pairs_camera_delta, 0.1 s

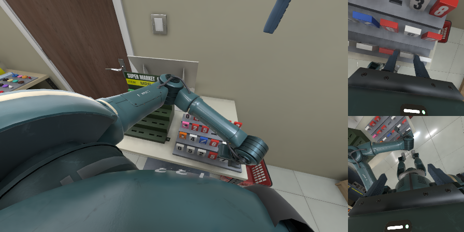R 158 -79 100, 0 68 73, 80 44 -41, 110. L 227 177 503, 9 41 91, 96 20 -19, 43. Base. Head 37 47. Camera 559, 0 -68 -73

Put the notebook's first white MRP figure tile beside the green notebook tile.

R: position x=+0 y=+0 z=+0 | L: position x=+0 y=+6 z=+7 rotation rx=+0.0 ry=+0.0 rz=+0.0 | base forward=+0 left=+0 turn_left=+0.0 | head pan=-0.1 tilt=-0.1
